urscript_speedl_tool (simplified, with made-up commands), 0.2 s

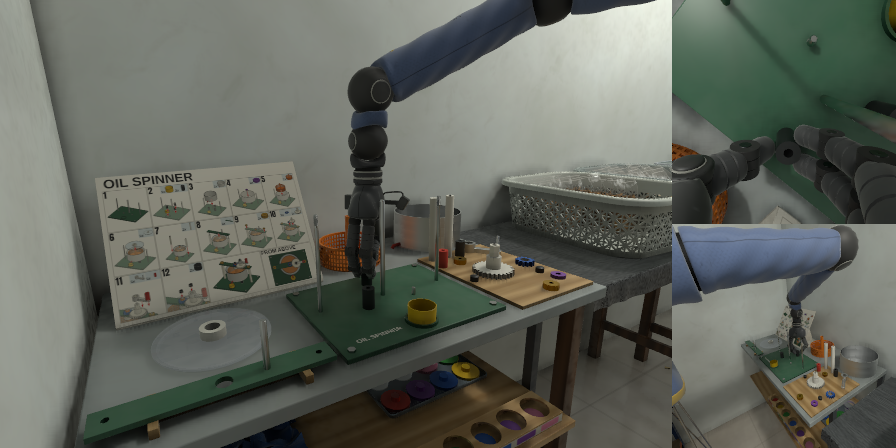R 56 301 786, -3 100 -3, -39 -4 -92, 17, tips 0 -20 176, 15 19 178, -15 20 178. Base. Camera 353, -1 25 97, 100 4 0

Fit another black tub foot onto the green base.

speedl(in_tool([0.000, 0.000, 0.000, 0.00, 0.00, 0.00]), a=5)
rq_move(214)
set_thumb([0.000, -0.006, 0.000])
set_index([0.000, 0.008, 0.000])
set_middle([0.000, 0.006, 0.000])
set_base([0.000, 0.000, 0.00])
